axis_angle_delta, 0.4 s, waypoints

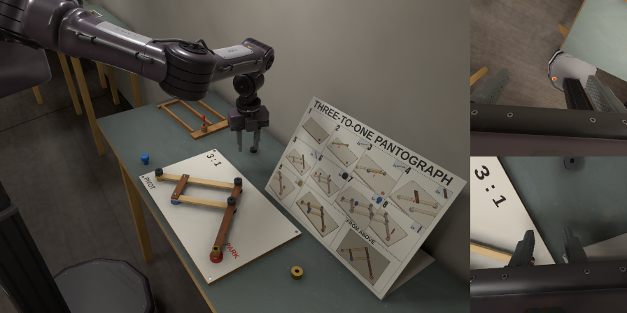R 484 -422 94, 0 0 -100, 78 -63 0, 40. L 430 292 355, 0 0 -100, 0 -100 0, 110. Base. Camera -227 -935 704, 63 50 -60, 61 -79 -1

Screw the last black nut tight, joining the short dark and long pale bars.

right position: 6.8 3.0 -0.8; rotation: 0.00 -0.01 1.00 32.9
left position: 0.0 0.0 0.0
base: 0.0 0.0 0.0
